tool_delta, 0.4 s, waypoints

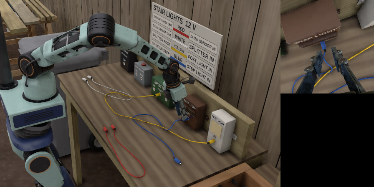R 221 846 1260, 30 94 16, 44 1 -90, 28. Base. Camera 1778, 2 51 86, 100 -3 0

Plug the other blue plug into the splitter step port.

R463554471484500544500 B500500500
